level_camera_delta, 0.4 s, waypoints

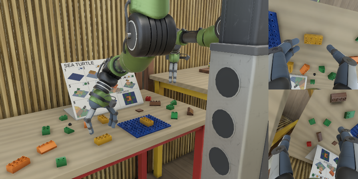R 219 276 1228, 0 100 0, -24 0 -97, 126, tips 0 -75 146, 12 74 147, -12 74 147. L -131 375 797, 1 100 0, -76 0 -65, 75, tips 0 47 145, 12 -45 146, -12 -45 146. Base. Camera 438, 0 27 96, 100 1 0

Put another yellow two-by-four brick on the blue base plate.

R500500500500500500500t500500500i500500500m500500500 L501539498501499501501t500500499i500499500m500500500 B500500500
